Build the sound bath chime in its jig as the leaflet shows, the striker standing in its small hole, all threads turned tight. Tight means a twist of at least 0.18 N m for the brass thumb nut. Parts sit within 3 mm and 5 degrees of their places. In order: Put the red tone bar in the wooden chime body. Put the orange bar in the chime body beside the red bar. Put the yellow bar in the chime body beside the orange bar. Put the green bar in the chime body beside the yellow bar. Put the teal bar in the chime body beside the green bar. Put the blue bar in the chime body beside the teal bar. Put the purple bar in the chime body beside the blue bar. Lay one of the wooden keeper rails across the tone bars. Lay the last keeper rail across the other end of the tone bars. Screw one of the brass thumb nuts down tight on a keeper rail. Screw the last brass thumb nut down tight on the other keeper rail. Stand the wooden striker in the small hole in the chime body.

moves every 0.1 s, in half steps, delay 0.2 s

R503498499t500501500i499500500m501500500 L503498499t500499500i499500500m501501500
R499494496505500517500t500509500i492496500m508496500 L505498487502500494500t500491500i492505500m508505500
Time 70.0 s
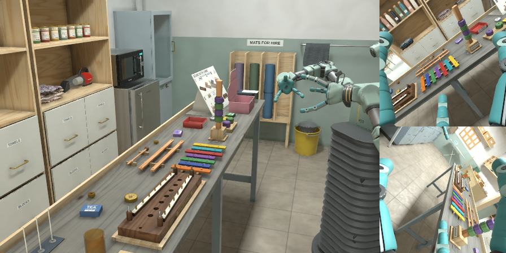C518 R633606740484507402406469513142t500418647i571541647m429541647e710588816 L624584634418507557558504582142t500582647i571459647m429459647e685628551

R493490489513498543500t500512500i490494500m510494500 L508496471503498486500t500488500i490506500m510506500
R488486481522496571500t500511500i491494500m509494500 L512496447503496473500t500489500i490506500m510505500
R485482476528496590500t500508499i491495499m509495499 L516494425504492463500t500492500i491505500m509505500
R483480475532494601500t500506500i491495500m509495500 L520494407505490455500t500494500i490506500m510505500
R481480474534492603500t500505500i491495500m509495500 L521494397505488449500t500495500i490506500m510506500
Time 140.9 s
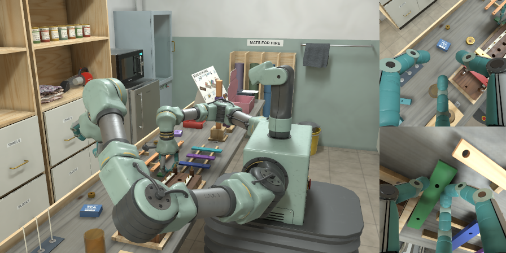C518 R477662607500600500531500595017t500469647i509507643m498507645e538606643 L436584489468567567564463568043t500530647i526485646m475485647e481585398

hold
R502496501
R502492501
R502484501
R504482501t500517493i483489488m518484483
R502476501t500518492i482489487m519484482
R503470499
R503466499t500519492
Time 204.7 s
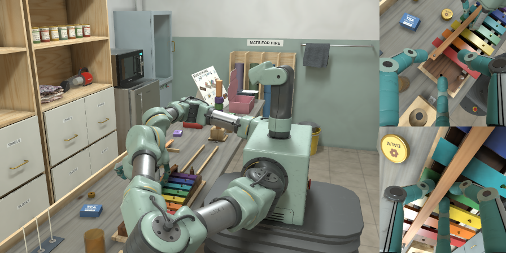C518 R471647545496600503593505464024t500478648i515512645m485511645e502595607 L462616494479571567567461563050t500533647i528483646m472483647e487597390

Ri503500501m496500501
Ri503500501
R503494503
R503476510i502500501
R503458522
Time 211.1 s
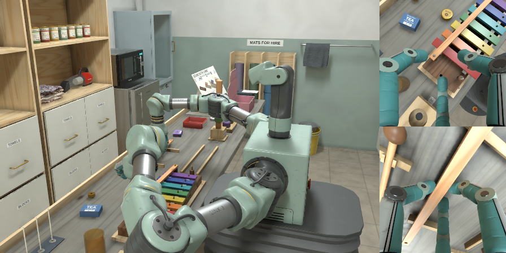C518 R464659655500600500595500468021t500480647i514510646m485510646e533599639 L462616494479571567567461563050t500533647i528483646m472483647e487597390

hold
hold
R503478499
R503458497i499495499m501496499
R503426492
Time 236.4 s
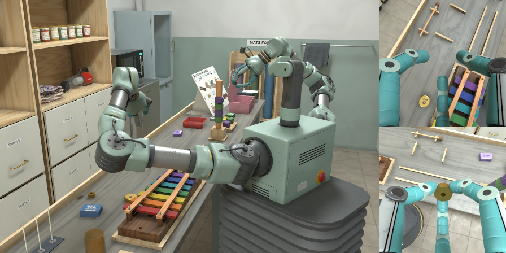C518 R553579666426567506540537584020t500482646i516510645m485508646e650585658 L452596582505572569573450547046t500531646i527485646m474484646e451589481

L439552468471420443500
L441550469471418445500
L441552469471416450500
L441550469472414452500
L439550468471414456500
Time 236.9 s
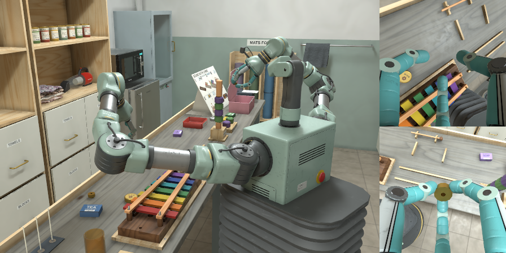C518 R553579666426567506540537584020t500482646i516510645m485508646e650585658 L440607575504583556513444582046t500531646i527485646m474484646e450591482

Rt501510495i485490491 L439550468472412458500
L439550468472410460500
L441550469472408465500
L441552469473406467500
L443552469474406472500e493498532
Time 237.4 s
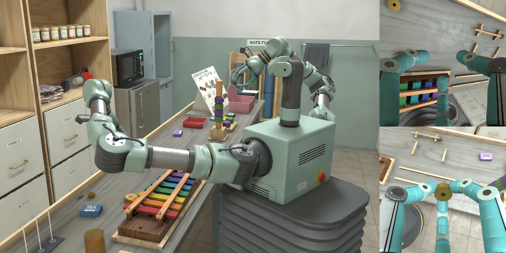C518 R553579666426567506540537584020t500482646i516509645m485508646e650585658 L427617569503591540448467579046t500531646i527485647m474484646e450591485

L442552471475404474500e496496530
L450554474474404478500e494502536
L455558478475402481500e493510538
L466566482474402484500
L475572487475402487500
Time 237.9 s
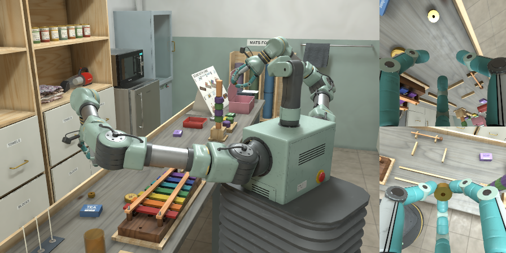C518 R553579666426567506540537584020t500482646i517509645m485508646e650585658 L415629563502597524405494532046t500531646i527485646m474484646e449591490

L484576490475404491500
L491578495477406494500
L495566496480420495500
L498552499484438498500
L500530500490462499500
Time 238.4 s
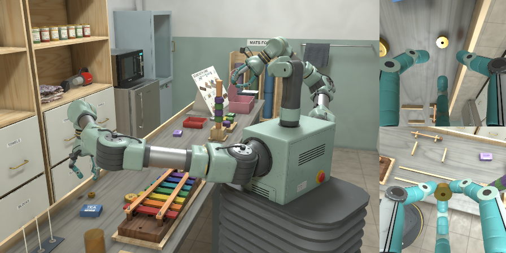C518 R553579666426567506540537584020t500482646i516509645m485508646e650585658 L410643560500600507406503466046t500531646i527485646m474484646e447596496

L503514499496480501500
hold
hold
hold
hold
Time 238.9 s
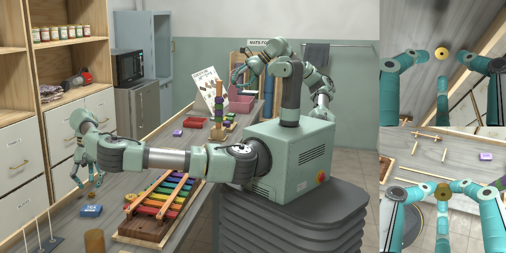C518 R553579666426567506540537584020t500482646i516509645m485508646e650585658 L409651560500600500420500440046t500531646i527485646m474484646e446599499

L502514501
L504530501
Rt501511495i485490492 L504540501
L504540501
L504536501500502500500
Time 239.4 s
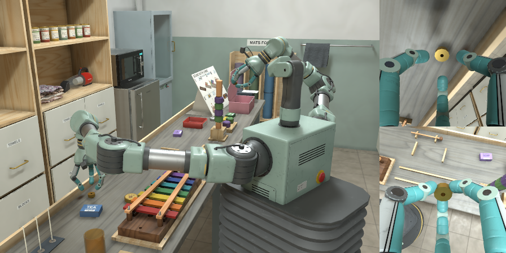C518 R553579666426567506540537584020t500482646i516509645m485508646e650585658 L409653560500600500420500440046t500531646i527485646m474484646e446600499

L502530501
L503524499
L503518499
L503512499
hold
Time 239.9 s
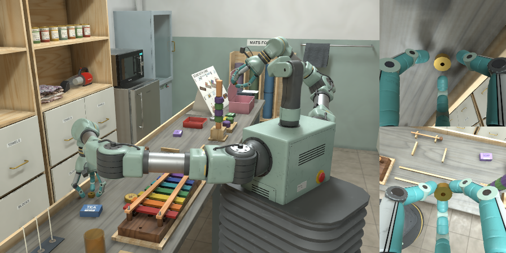C518 R553579666426567506540537584020t500482646i517509645m485508646e650585658 L409661560500600500419500441046t500531646i527485646m474484646e446604499

hold
Lt500497500i497502500m503502500
Lt500489500i490506500m510506500
Lt500489500i490506500
Lt500488500i490506500m510506500
Lt500497499i495503498m504503498
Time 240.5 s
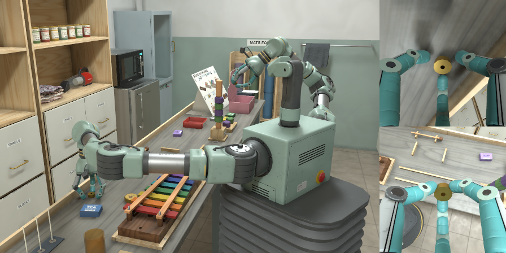C518 R553579666426567506540537584020t500482646i517509645m485508646e650585658 L410662560500600500419500441039t500528646i524486647m476486647e446605499

Lt500494497i491505495m508505496
Lt500493496i489506494m510506494
Li490506495m509505495
Li491505496
hold
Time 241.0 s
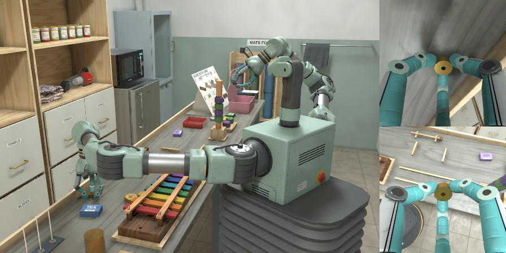C518 R553579666426567506540537584020t500482646i517509645m485508646e650585658 L409662560500600500419500441021t500519646i516491646m484491646e446605499

hold
R501512498 L503478499
R501530498 L503460499500502500500
R501548498 L503438499504514499500
R500558500 L504428499506530500500
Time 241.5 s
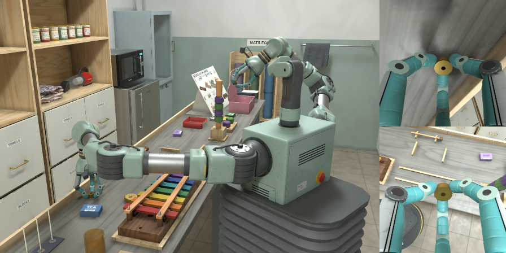C518 R553579666426567506540537584020t500482646i517509645m485508646e650585658 L410662560500600500419500441021t500519646i516491646m484491645e446604499

R501554498500498500500 L506418500515554501500
R501542498 L509412499520576505500t500492496i491506495m509505496
R501524498 L513410500523592506500t500491496i489507494m511506495
L516410502524598511500t500490495i487508493m512507494
R501502498 L523414506525600513500t500489495i487509492m513507493
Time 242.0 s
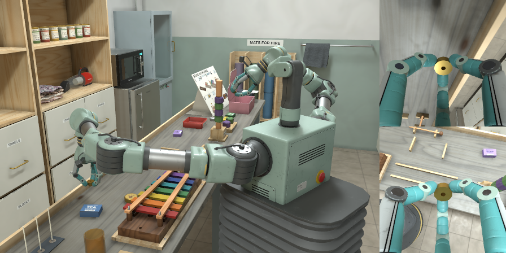C518 R552588666426567506540537584020t500482646i517509645m485508646e653591658 L410650561500600505410502457021t500519646i516491646m484491645e447598497

L532420511526600518500
L543426517527598520500
L552430521528598523500
L559434525527596526500
L563436526527596531500
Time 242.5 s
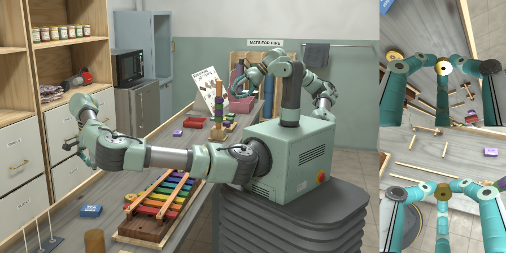C518 R552591666426567506540537584020t500482646i517509645m485508646e653592658 L415632563501597523404494529020t500519645i516491645m485491645e448593490

L567440528526594535500
L567440528527594537500
L567440528528592540500
L565440527530590542500
L567438528528588546500i487508493m512508493
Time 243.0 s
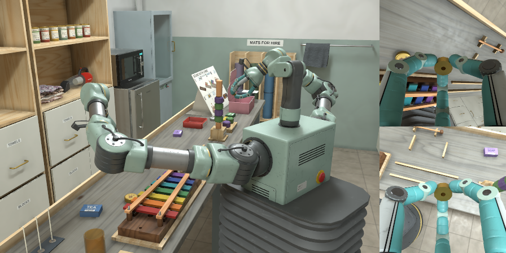C518 R552591666426567506540537584020t500482646i517509645m485508646e653592658 L427619569502592540446468578020t500519645i516491645m485491645e450592484

L567440528530588549500
L567440528528586552500
Rt501511495 L567440528529584555500
Rt501511495 L567440528528580559500e503488497
Rt501511495 L565440527529578561500
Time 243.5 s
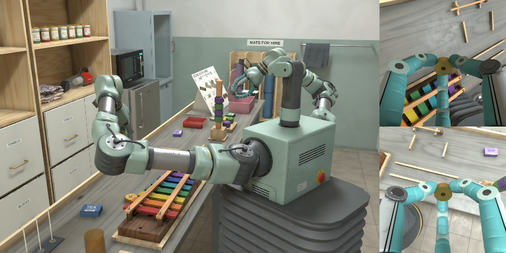C518 R552591666426567506540537584020t500482646i517509645m485508646e653592658 L438609575504584554505446584020t500519645i516491645m485491645e450591481

Rt501511495 L565440527529576563500
Rt501511495 L563444526529572561500
Rt501511495 L553450523526560554500
Rt501511495 L543462517521544543500
Rt501511495 L526476509512526527500
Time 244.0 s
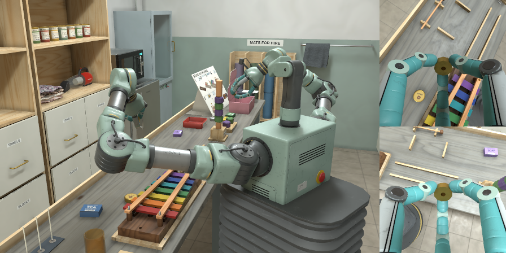C518 R552591666426567506540537584020t500482646i517509645m485508646e653592658 L451597581504574567568448552020t500519645i516491645m485491645e451589481

Rt501511495
Rt501511495
Rt501511495 L501496498502502501500
Rt501511495
Rt501511495
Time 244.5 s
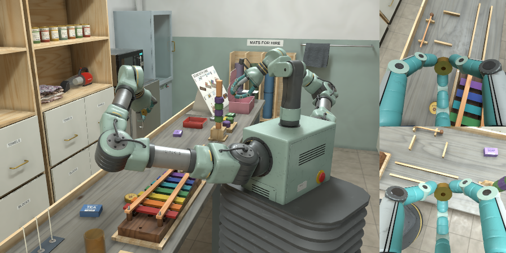C518 R552591666426567506540537584020t500482646i517509645m485508646e653592658 L458591584505567574589463527020t500519645i516491645m485491645e451589481

Rt501511495
Rt501511495 Li487507493m511509494 B500501503
Rt501511495 B499506513
Rt501511495 B497512528
Rt501511495 B495518544
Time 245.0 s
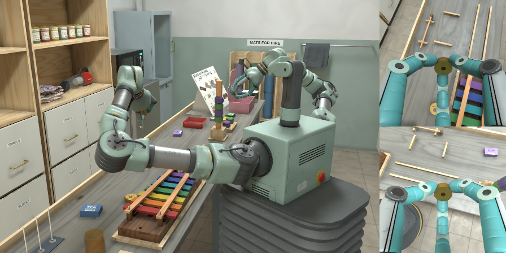C518 R552591666426567505539537584020t500482646i517509645m485508646e653592658 L458591584505567574589463527020t500519645i516491645m485491645e451589481

Rt501511495 B493523557
Rt501511495 Li488508494m513507493 B492528567
Rt501511495 B492531573
Rt501511495 B491533577
Rt501511495 B491532578
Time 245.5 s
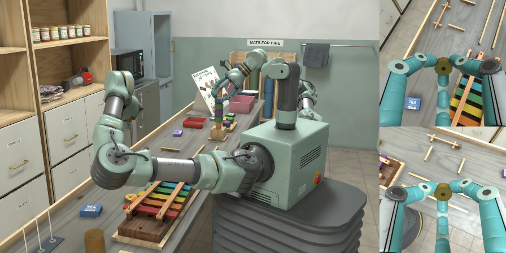C518 R526591650426567493525537589020t500482646i517509645m485508646e627591659 L446591555494567574583463541020t500519645i515491645m484492645e456589451

Rt501511495 B491531575
Rt501511495 B492528569
Rt501511495 B493525560
Rt501511495 B494520548
Rt501511495 B496514533
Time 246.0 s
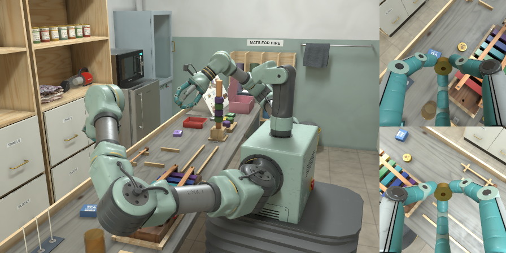C518 R488591616430567474501537593020t500482646i517509645m485508646e584592651 L436591503475567570570463561020t500519645i516491646m484491645e473589406

Rt501511495 B498507517
Rt501511495
Rt501511495
Rt501511495
Rt501511495
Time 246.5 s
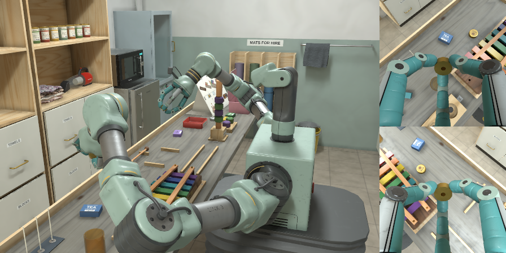C518 R477591600433567467491536593020t500482646i517509645m485508646e568592645 L437591481467567567563463568020t500519645i516491646m484491645e483589390

Rt501511495
Rt501511495
Rt501511495
Rt501511495
Rt501511495m513494493
